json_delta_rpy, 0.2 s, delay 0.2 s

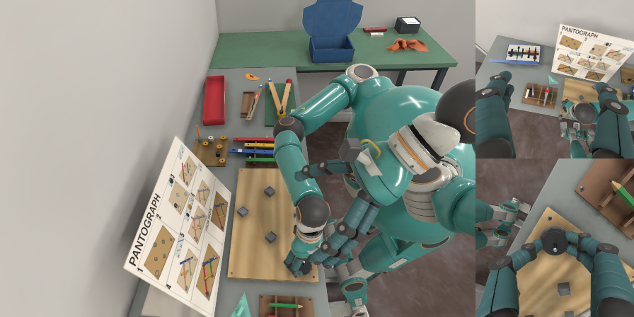R 333 254 31, 0 1 -100, 85 53 1, 33, tips 0 -26 145, 12 24 146, -12 24 146. L 378 376 435, 68 -2 -73, 3 -100 6, 126, tips 0 75 145, 12 -74 147, -12 -74 147. Base. Camera 480 649 809, 2 -73 -68, -100 3 -6

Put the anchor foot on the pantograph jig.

{"right": {"grip": 0.33, "thumb": {"thumb_x": 0.0, "thumb_y": -3.1, "thumb_z": -0.5}, "index": {"index_x": 0.0, "index_y": 3.4, "index_z": -0.1}, "middle": {"middle_x": 0.0, "middle_y": 3.2, "middle_z": 0.0}}}
